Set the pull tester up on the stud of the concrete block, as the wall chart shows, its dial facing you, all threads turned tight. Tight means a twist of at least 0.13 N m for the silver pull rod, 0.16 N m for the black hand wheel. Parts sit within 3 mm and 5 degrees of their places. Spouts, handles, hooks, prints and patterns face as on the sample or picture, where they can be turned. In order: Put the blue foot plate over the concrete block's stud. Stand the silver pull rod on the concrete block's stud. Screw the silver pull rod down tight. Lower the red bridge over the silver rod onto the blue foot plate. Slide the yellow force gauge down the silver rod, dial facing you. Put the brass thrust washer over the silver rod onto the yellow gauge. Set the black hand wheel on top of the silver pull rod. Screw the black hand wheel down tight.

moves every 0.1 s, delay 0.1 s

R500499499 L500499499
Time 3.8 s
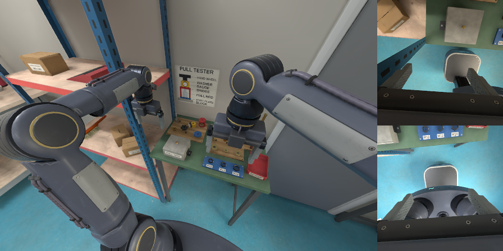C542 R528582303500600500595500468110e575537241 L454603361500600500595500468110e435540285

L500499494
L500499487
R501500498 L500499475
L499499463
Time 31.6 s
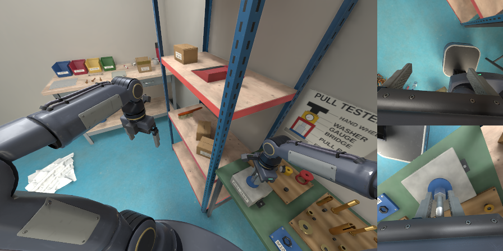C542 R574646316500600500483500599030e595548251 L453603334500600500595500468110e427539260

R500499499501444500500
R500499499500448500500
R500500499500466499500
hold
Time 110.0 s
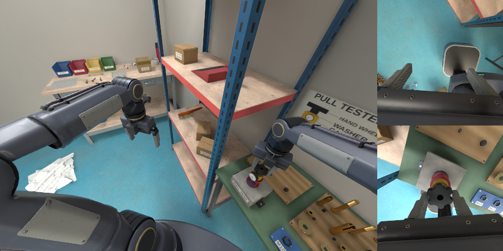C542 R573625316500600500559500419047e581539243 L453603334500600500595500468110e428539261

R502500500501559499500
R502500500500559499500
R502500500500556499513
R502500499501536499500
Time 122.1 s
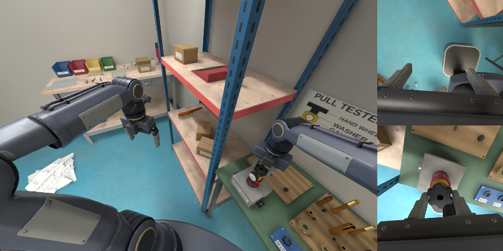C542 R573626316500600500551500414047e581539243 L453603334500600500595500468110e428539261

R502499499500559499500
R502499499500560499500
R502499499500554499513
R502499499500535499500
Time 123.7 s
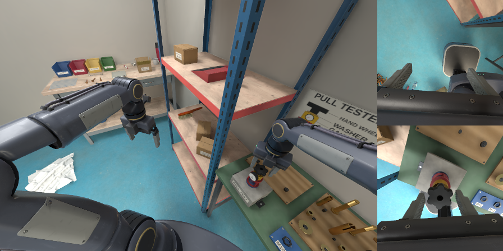C542 R573625316500600501595500468060e582540242 L453603334500600500595500468110e428539260

R500500498500445499500
R500500498500445499500
R500499499500445499500
R500499499499444500500
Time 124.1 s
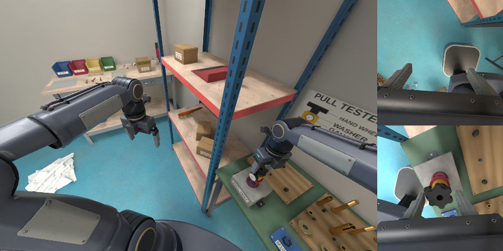C542 R573625316501600501594499535060e584540242 L453603334500600500595500468110e428539261

R500500499499444500500
R500500499500444500500
R500499499500448500500e508503499
R500499498500466500500
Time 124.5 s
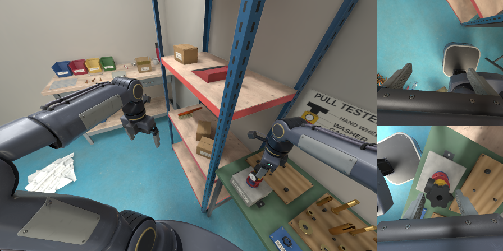C542 R573625316500600500536500593060e586541243 L453603334500600500595500468110e428539260

hold
hold
R499499499500500500478
hold
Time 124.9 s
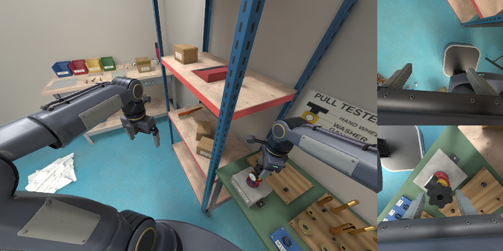C542 R573625316500600500531500595060e587542243 L453603334500600500595500468110e428539260

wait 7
R500500499
hold
hold
R500501499501522500500
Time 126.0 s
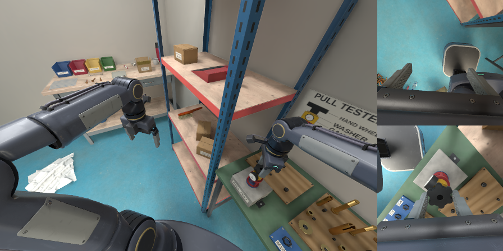C542 R573625316500600500531500595048e587542243 L453603334500600500595500468110e428539260

R500501499501544500500
R500501499500555500500
R500501499500556500500
R500501499500556500500
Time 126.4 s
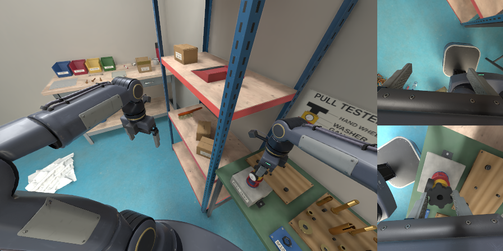C542 R573625316500600500584500554048e585541243 L453603334500600500595500468110e428539261

R500501499501555500500
R500501499501556500500
R500501499500556500500
R500501499500557500500
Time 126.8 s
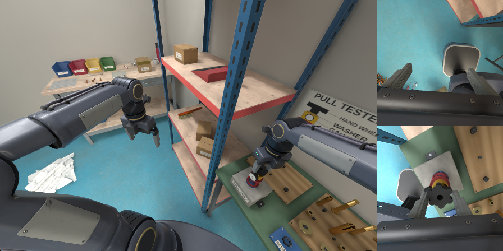C542 R573626316500600500598500480048e583540243 L453603334500600500595500468110e428539261

R500501499500556500500
R501501499500555500500
R501501499501553500500
R501501499501540500500
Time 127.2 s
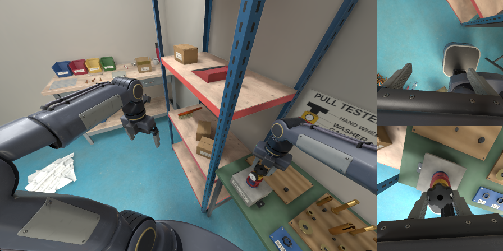C542 R573626316500600500564500423048e581539243 L453603334500600500595500468110e428539261

R501501499500526500500
R501501499500517500500
R501500499501515500500
R501500499501516500500
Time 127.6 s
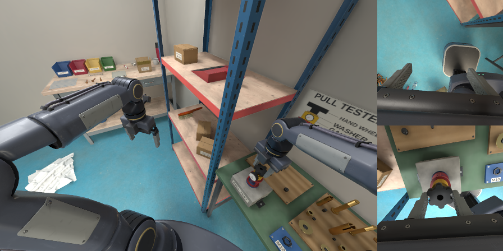C542 R573626316500600500532500405048e580539243 L453603334500600500595500468110e428539261

R501500499500516500500
R501500499500515500500
R501500499501515500500
R501500499501515500500
